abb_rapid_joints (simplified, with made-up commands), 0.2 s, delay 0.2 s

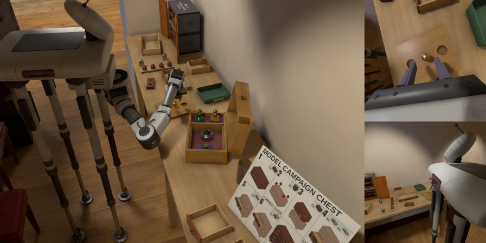R joints 68 84 -70 138 -66 84 -28, 532 89 86, -8 44 -89, 98 17 0, 46. Torso joints 535. Base. Camera 528 -1423 1115, 2 79 -62, 100 -5 -3
MoveAbsJ [68.1,84.2,-70.2,138.4,-66.2,83.9,-27.8], v10, fine, tool0;
g_MoveTo 45.8;
Set_torso [534.9];
Set_base [0.0,0.0,0.0];

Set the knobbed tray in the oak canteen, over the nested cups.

MoveAbsJ [67.9,83.8,-71.0,138.5,-67.0,83.5,-27.9], v20, fine, tool0;
